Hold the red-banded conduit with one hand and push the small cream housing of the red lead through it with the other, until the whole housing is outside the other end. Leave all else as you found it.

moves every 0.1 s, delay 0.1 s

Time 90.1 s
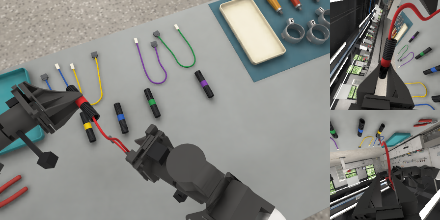C570 R482635272418531548447491416030 L455630301571520567503595469020

R490487489508472513500 L504501505498514504500
R482487489508470513500 L504500504498516504500
R479485490508469514500 L506501499497518504500
R478481489508468515500 L507503496497520505500
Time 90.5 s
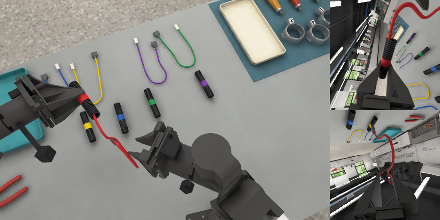C570 R481632272408520533465490407030 L456629303577522559497595468020

R479479489508469516500 L507504495496520505500
R482482489508472515500 L506505495496520505500
R486484489507475513500 L505505494495520504500
R491488491506482510500 L504505494495520504500
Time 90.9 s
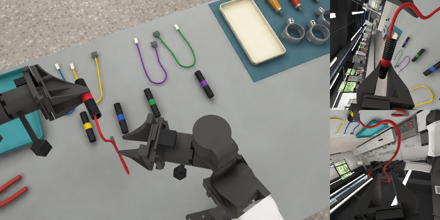C570 R476629271401508512488492401030 L458629304585527546488594468020

R495492494 L504506493495520504500
R497497496 L507506491495521504500
R499501497501496502500 L509506489494522504500
L509506488494520504500
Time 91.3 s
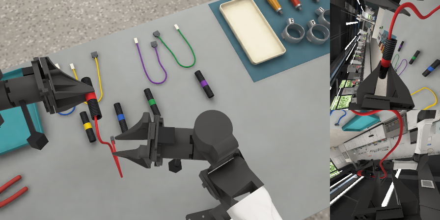C570 R475626270400502503497496400030 L460629304590531532479593469020

L508507488494518503500
L505506489495513502500
L504505491496509501500
hold
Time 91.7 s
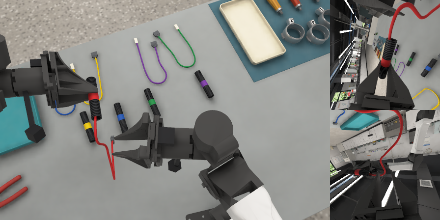C570 R475625270400502502497497400030 L462630303591535521472591470020

L503501495498504500500
hold
hold
hold
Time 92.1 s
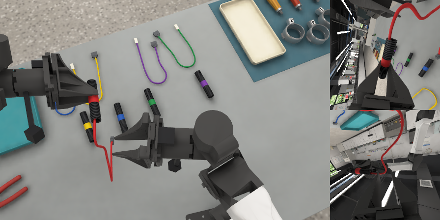C570 R475625270400502502497497400030 L461630302591536519471591469020

hold
hold
hold
hold
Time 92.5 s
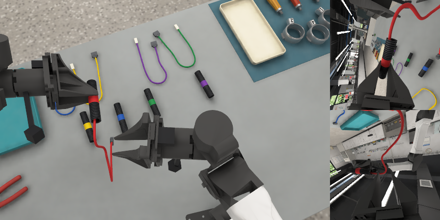C570 R475625270400502502497497400030 L461631302591536519471591469020

hold
R500503500498499500500
R497497499495498501500
R493490498491497501500
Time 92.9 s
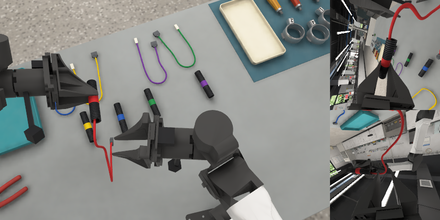C570 R475626270400502502498497400030 L461631302591536519471591469020

R490487498485497502500
R487484498479496502500
R485480497475497503500
R483481497473496503500
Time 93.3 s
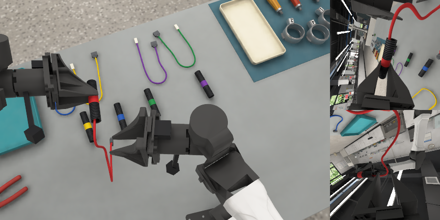C570 R472625270400503501499480402030 L461631302591536519471591469020

R481483498475498503500
R479485500478499502500
R479486501483500502500
R481486502488501503500
